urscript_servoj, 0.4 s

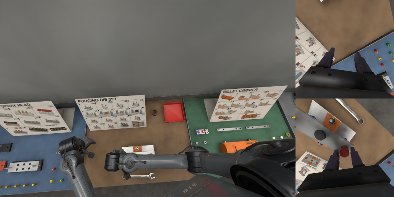R joints 2 -5 -63 84 4 -90 39, 238 129 155, 0 0 -100, -35 94 0, 37. L joints -5 -1 9 95 -17 -90 28, 396 281 147, 0 0 -100, -35 94 0, 63. Torso joints 768. Base. Head -29 69. Camera 209 -27 995, 32 -17 -93, -48 -88 0
servoj([0.0433, -0.0854, -1.0939, 1.4721, 0.0641, -1.5690, 0.6754]) # right
rq_move(156) # right
servoj([-0.0917, -0.0144, 0.1615, 1.6549, -0.2963, -1.5625, 0.4907]) # left
rq_move(84) # left
set_torso([0.768])
set_base([0.000, 0.000, 0.0000])
set_head([-0.5002, 1.1980])

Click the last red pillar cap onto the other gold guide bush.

servoj([-0.0141, 0.0408, -1.0889, 1.7149, 0.0678, -1.6745, 0.6657]) # right
rq_move(86) # left
set_base([0.000, 0.000, -0.0003])
